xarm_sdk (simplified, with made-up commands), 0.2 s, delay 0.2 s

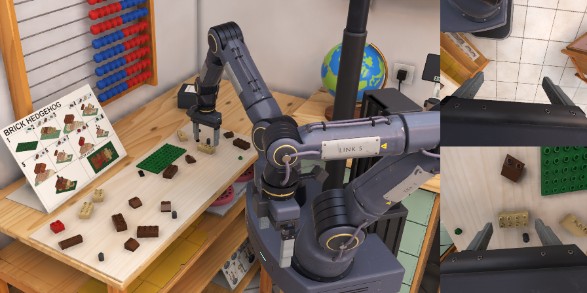R 156 -654 59, 0 0 -100, 67 -75 0, 79. L 241 270 338, 0 0 -100, 0 100 0, 110. Base. Camera 564 1016 1021, -23 -83 -50, -97 26 1
right.set_servo_cartesian([156.3, -653.8, 59.1, -179.8, 0.1, 41.7])
right.set_gripper_position(612)
left.set_servo_cartesian([240.9, 269.5, 337.6, 179.9, -0.1, -180.0])
left.set_gripper_position(850)
base.move(0.0, 0.0, 0.0)

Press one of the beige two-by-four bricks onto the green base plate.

right.set_servo_cartesian([155.4, -653.9, 35.9, -179.8, 0.1, 41.7])
left.set_servo_cartesian([241.0, 269.4, 337.6, 180.0, -0.1, -180.0])
base.move(0.1, 0.0, 0.0)
